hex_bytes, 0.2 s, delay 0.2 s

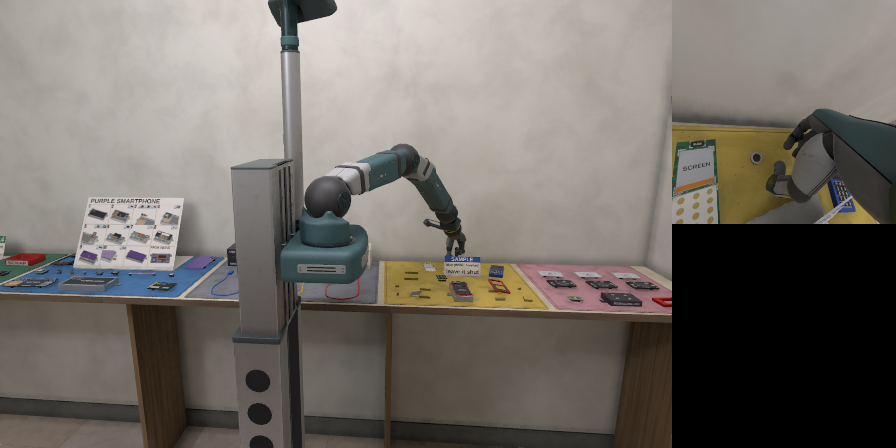R 452 516 1653, -6 100 7, 75 0 66, 12, tips 17 28 106, 17 66 108, 6 43 74. Base. Camera 1405, 0 22 98, 100 1 0

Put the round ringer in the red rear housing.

8467FA857800800800E11800800800800800800800800800800800800
